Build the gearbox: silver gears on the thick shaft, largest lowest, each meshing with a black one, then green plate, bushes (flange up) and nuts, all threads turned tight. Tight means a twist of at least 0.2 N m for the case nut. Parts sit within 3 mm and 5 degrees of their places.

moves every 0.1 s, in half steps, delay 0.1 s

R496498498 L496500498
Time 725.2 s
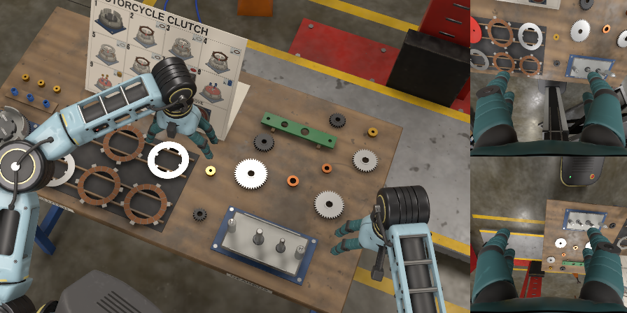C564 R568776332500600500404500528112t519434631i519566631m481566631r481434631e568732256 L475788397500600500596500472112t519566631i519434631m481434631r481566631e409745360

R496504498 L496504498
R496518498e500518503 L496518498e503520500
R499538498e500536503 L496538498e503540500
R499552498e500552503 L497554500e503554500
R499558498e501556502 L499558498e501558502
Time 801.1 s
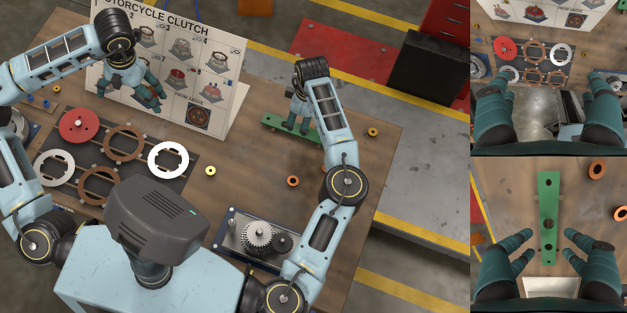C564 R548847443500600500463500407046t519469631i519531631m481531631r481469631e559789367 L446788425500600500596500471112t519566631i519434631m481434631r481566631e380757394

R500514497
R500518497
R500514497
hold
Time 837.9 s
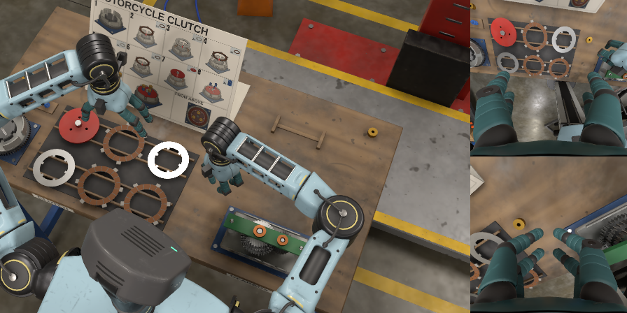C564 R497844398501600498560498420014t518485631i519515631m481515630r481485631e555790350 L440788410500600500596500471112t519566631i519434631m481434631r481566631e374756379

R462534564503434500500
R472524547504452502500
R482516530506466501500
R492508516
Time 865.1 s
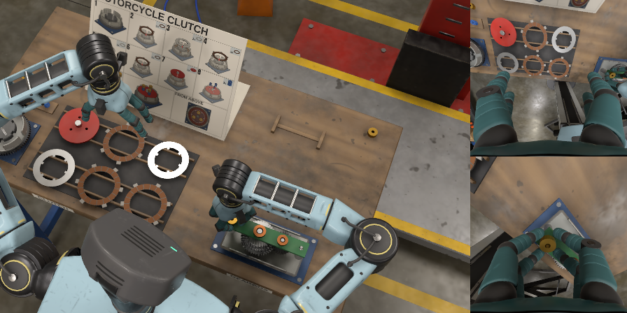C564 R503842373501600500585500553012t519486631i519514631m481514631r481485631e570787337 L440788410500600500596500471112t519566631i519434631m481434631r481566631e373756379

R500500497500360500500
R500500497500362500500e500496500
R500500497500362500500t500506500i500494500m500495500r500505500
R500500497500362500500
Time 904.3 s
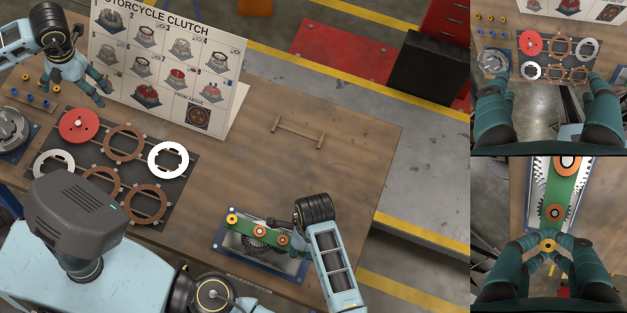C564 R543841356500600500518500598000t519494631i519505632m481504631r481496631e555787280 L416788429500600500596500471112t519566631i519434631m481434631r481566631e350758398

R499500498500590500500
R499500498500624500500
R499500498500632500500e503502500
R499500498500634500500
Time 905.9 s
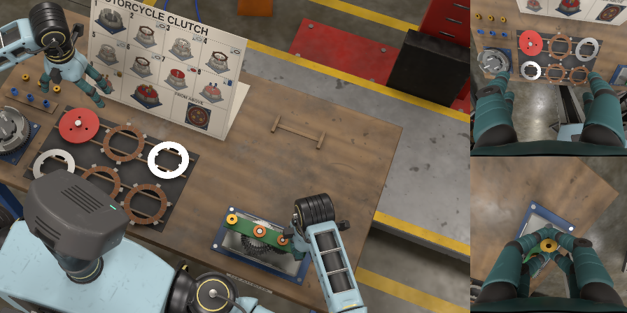C564 R543841355500600500504500400000t519494631i519505632m481505631r481498630e555787280 L416788429500600500596500471112t519566631i519434631m481434631r481566631e350757398

R500500500500636500500
R500500500500636500500
R499500498500634500500e503502500
R499500498500634500500
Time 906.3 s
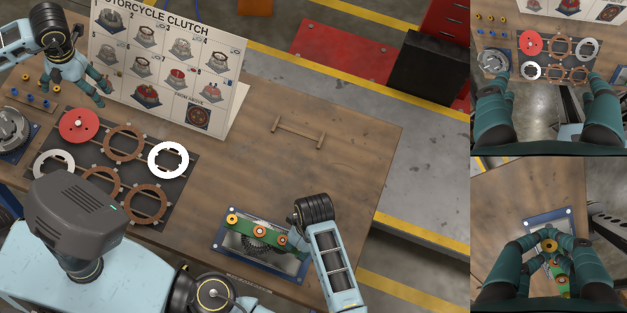C564 R543841356500600500431500428000t519494631i519505632m481507632r481498630e555787280 L416788428500600500596500471112t519566631i519434631m481434631r481566631e350758398

R499500498500636500500
R499500498500636500500
R499498498500636500500e503502500
R499500498500636500500
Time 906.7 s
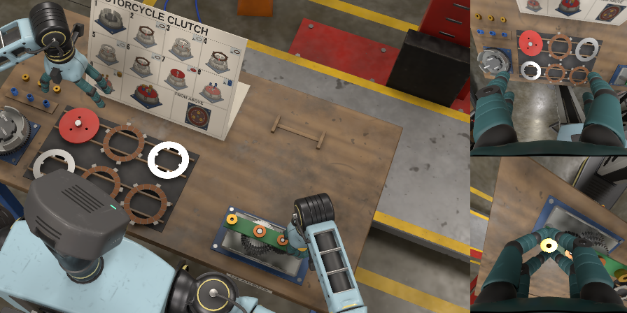C564 R543842355500600500400500499000t519494631i519505632m481506632r481498630e555787280 L416788429500600500596500471112t519566631i519434631m481434631r481566631e350758398

R500500500500636500500
R500500500500636500500
R500498500500628500500e504504502
R500498500501590502500
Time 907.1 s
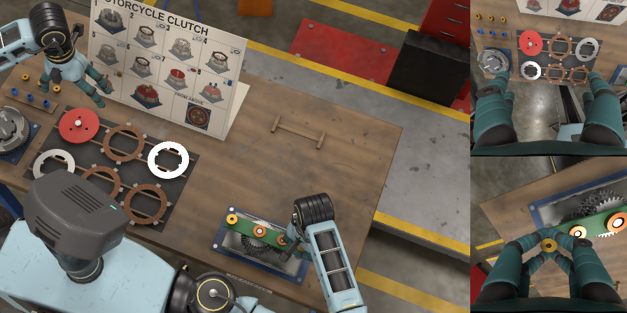C564 R543842355500600500430500572000t519494631i519505632m481506632r481498630e555787280 L416788428500600500596500471112t519566631i519434631m481434631r481566631e350758398

R500498500501548502500
hold
hold
hold
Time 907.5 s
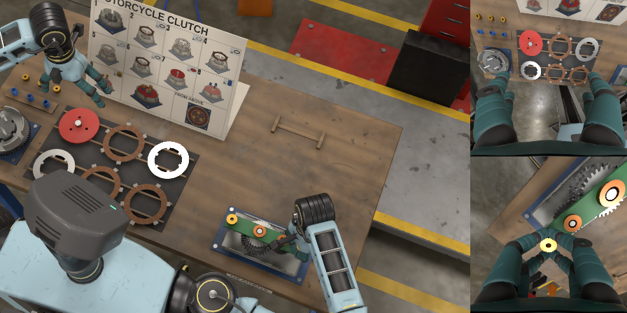C564 R543841355500600500455500589000t519494631i519505632m481505631r481497631e555788280 L416788428500600500596500471112t519566631i519434631m481434631r481566631e350758398

R499500498500496500500i500486493r500512494
R499500498502488499500t500505497i500491495m500491495r500507496
R499500498500450497500t500497499i500501498m500502498r500496499
R499498498499408498500t500492500i500508499m500509500r500489500
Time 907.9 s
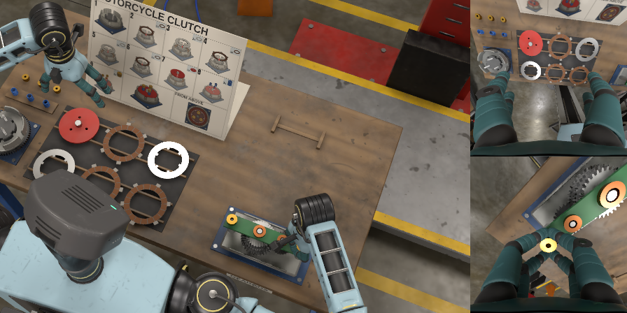C564 R543842356500600500452500588000t519494631i519505632m481504631r481497631e555788280 L416788429500600500596500471112t519566631i519434631m481434631r481566631e350758398

R499498498499376498500i500509500m500511501r500488501
R499498498500362500500t499494501i500508500m500511502
R499500498500360500500m500505500r500496500e503502500
R499500498500360500500t500499500i500502500m500502500r500499500
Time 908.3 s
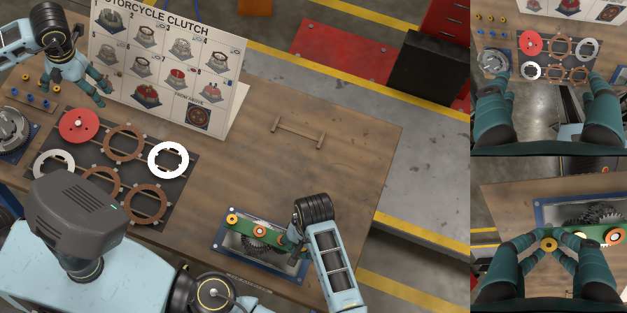C564 R543842356500600500406500535012t519486631i519514631m481514631r481486631e555787280 L416788429500600500596500471112t519566631i519434631m481434631r481566631e350758398

R499498498500360500500
R499498498500360500500i500499500
R497498500500360500500e504504502
R497498500502362499500
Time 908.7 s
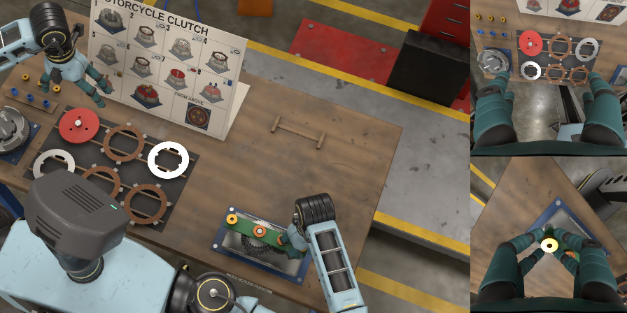C564 R543842356500600500411500454013t519486631i519515631m481515631r481485631e555787280 L416788429500600500596500471112t519566631i519434631m481434631r481566631e350758398

R499498498502362499500
R498498497502360499500
R498498497499360498500
R499498498499360498500e502504503
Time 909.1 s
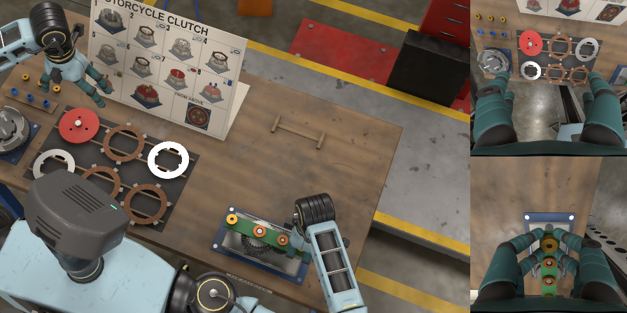C564 R543841356500600500473500404013t519486631i519514631m481515631r481485631e555787280 L416788429500600500596500471112t519566631i519434631m481434631r481566631e350758398

R499500498500360500500
R499500498500360500500
R499498498500360500500
R499498498502362499500
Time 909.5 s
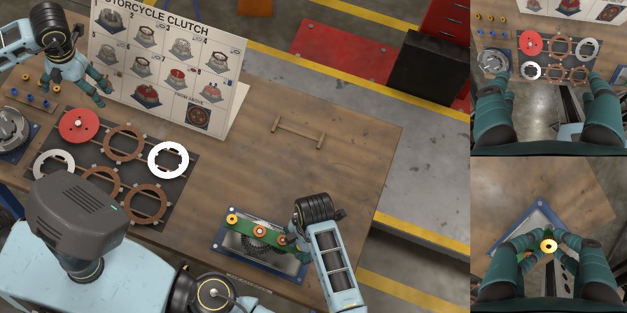C564 R543842356500600500553500415013t519486631i519514631m481515631r481485631e555787280 L416788429500600500596500471112t519566631i519434631m481434631r481566631e350758398

R499498498500362500500e503502500
R499498498500360500500
R499498498500360500500
R499500498500360500500
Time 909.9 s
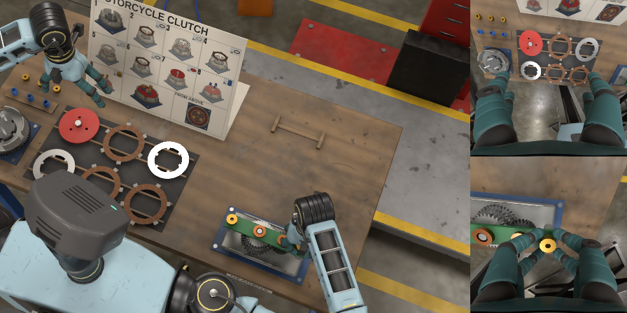C564 R543841356500600500598500482013t519486631i519514631m481515631r481485631e555787280 L416788429500600500596500471112t519566631i519434631m481434631r481566631e350758398

R499500498500360500500e503504500
R497498500500360500500t500504500i500495500m500495500r500505500
R497498500500360500500
R498498497500362500500t500505500i500495500m500495500r500505500
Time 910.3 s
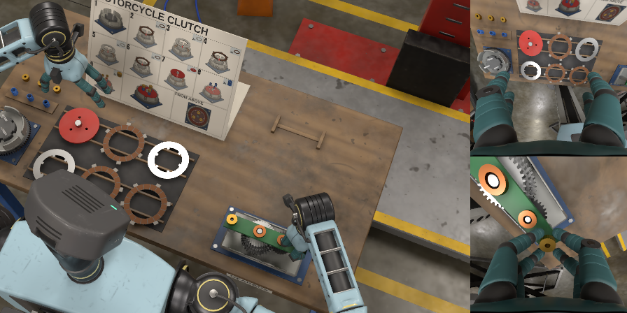C564 R544841356500600500586500552011t519486631i519514631m481514631r481486631e555788280 L416788429500600500596500471112t519566631i519434631m481434631r481566631e350758398

R498498497500362500500t500505500i500495500m500495500r500505500
R498498497500368500500t500505500i500495500m500495500r500505500e500504500 Le501498502
R499498498500408500500t500505500i500495500m500495500r500505500
R500500500500452500500t500501499i500498499m500498499r500502499
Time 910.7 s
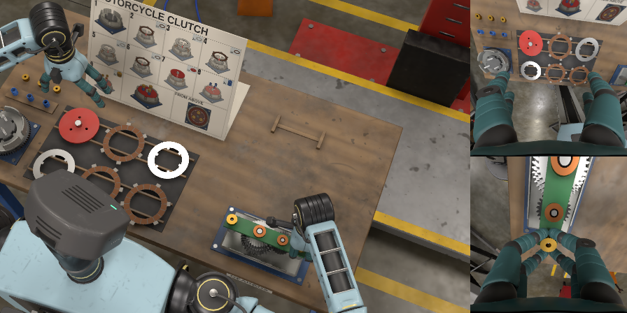C564 R543841355500600500513500599000t519493631i519508632m481508631r481492631e555787280 L416788429500600500596500471112t519566631i519434631m481434631r481566631e350758398

R499500498500486500500t500505498i500491496m500493497r500508496
R499500498500508500500t500506497i500488495m500490496r500511495
R499498498500548500500m500490496
R499498498500592500500
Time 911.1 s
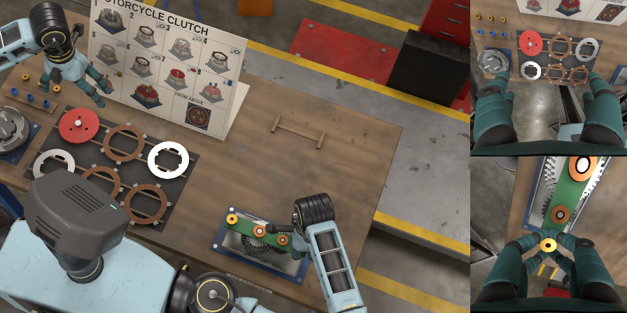C564 R543841356500600500504500600000t519494631i519506631m481506631r481494631e555788280 L416788429500600500596500471112t519566631i519434631m481434631r481566631e350758398

R499498498500624500500t499506497i500489495r500510495
R499500498500636500500t499507497i500488494m500489495r500512495
R499500498500638500500t500508497i500487494m500488494r500513494e503502500
R499498498500640500500t500509496i500486493m500487493
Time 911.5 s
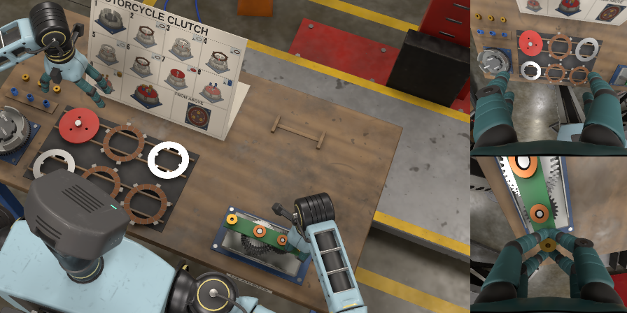C564 R543841356500600500559500581000t519494631i519506631m481506631r481494631e555787280 L416788429500600500596500471112t519566631i519434631m481434631r481566631e350758398

R499498498500640500500
R499498498500640500500
R499500498502640499500m500487494e503502500
R499500498502640499500
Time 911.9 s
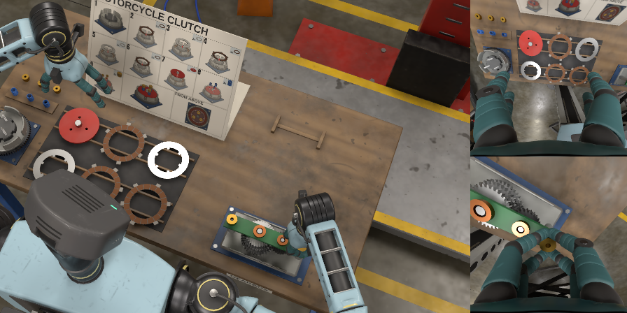C564 R543841355500600500600500501000t519494631i519505631m481506631r481495631e555787280 L416788429500600500596500471112t519566631i519434631m481434631r481566631e350758398

R499498498500640500500
R499498498500640500500
R498498501500640500500e504502502
R498498501500640500500
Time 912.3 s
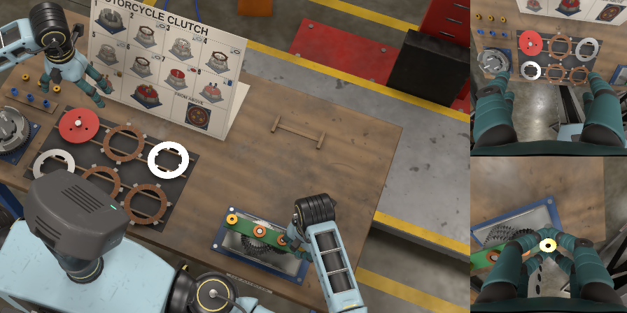C564 R543841355500600500568500427000t519494631i519505631m481506631r481495631e555787280 L416788429500600500596500471112t519566631i519434631m481434631r481566631e350758398

R500500500500640500500
R500500500500640500500
R500498500500640500500e503502500
R500498500500640500500
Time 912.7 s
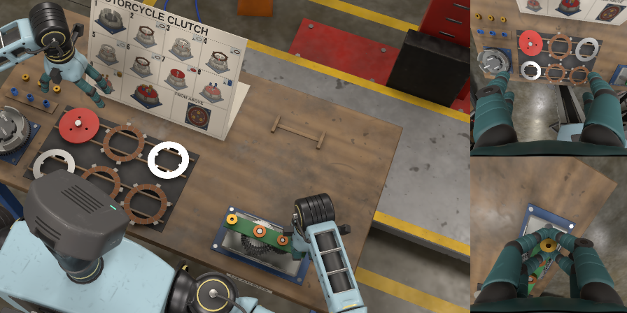C564 R543841355500600500492500400000t519494631i519506631m481506631r481495631e555787280 L416788428500600500596500471112t519566631i519434631m481434631r481566631e350758398

R500500500500640500500
R500500500500640500500
R499498498500640500500e503502500
R499498498500638500500
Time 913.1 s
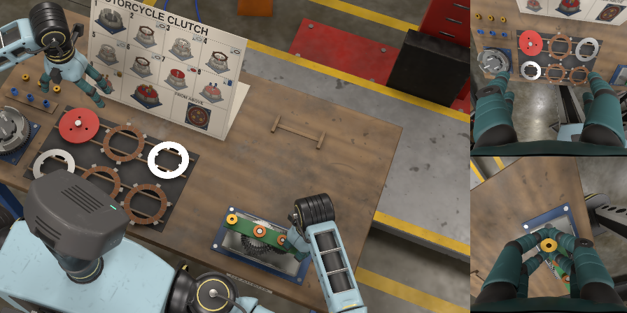C564 R543842355500600500421500439000t519494630i519506631m481506631r481495631e555787280 L416788429500600500596500471112t519566631i519434631m481434631r481566631e350758398

R499498498500638500500
R500500500500640500500
R500500500500640500500e504502502
R500498500500640500500
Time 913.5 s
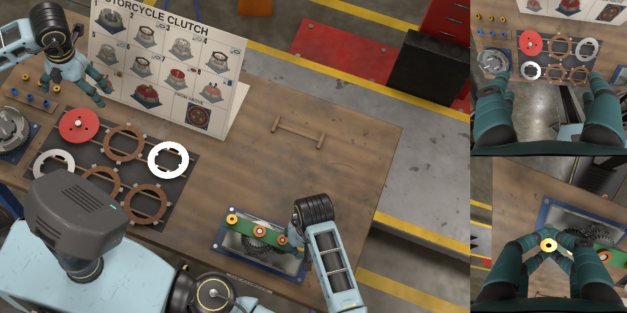C564 R543842355500600500401500517000t519494631i519506631m481506631r481495631e555787280 L416788429500600500596500471112t519566631i519434631m481434631r481566631e350758398

R500498500500640500500
R500500500500632500500
R499498498500594500500
R499498498500550500500
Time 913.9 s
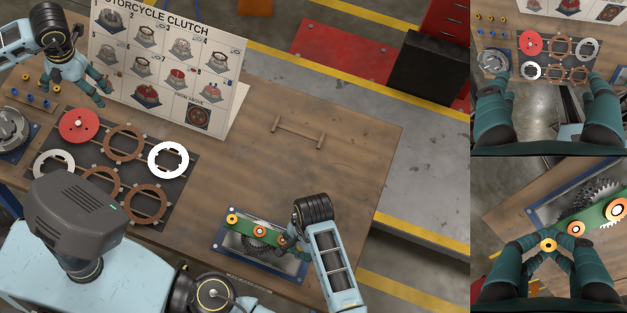C564 R543842355500600500443500582000t519494631i519506631m481506631r481495631e555787280 L416788429500600500596500471112t519566631i519434631m481434631r481566631e350758398

hold
hold
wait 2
R499498498500498500500t500507497i500488494m500489494r500511494
R499498498500488500500t500501499i500496497m500496497r500503497
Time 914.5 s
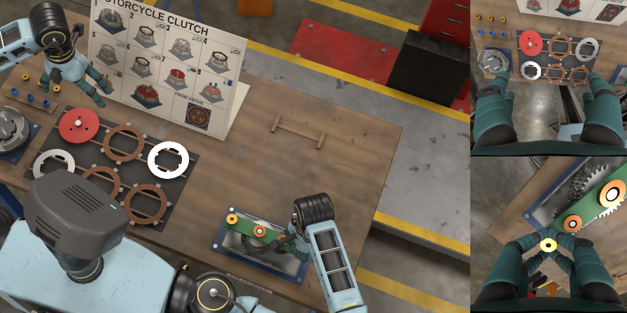C564 R543842355500600500455500589000t519494631i519506631m481506631r481495631e555787280 L416788429500600500596500471112t519566631i519434631m481434631r481566631e350758398

R500498500500450500500t500494500i500506499m500505499r500494499e503506500
R499498498500408500500t499491500i500509500m500508500r500491500
R499498498500376500500
R499500498500364500500i500506501
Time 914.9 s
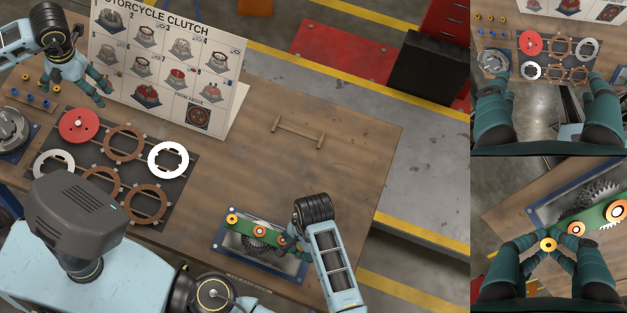C564 R543841355500600500428500569007t519488631i519511631m481511630r481489630e555787280 L416788429500600500596500471112t519566631i519434631m481434631r481566631e350758398

R499500498500362500500i500502500
R499500498500360500500e502504499
R499498498502360499500
R499498498502360499500
